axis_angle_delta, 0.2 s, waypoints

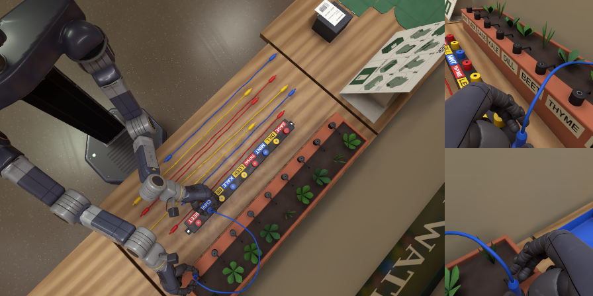R 800 -67 997, 52 42 -75, 63 -77 1, 20, tips 16 29 124, 24 64 125, 7 64 125, -10 39 64, -22 40 58. L 687 116 941, 64 -18 -75, -27 -96 -1, 20, tips 15 -29 124, 23 -64 126, 6 -64 125, -10 -39 64, -22 -40 58. Base. Camera 690 156 1932, -13 16 -98, 71 70 2

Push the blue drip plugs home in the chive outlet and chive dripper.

right position: -0.1 0.0 0.0; rotation: -0.51 0.83 0.21 4.8; gripper: 1.4; thumb: -0.1 0.5 0.0; index: 0.0 -0.5 0.0; middle: 0.0 -0.4 0.0; ring: 0.0 0.1 0.2; little: 0.0 0.0 0.1
left position: -0.1 0.0 0.0; rotation: 0.17 0.99 0.00 4.4; gripper: 1.3; thumb: 0.0 -0.5 0.0; index: 0.0 0.6 0.0; middle: 0.0 0.5 0.0; ring: 0.0 -0.1 0.3; little: 0.1 0.0 0.1
base: 0.0 0.0 0.0
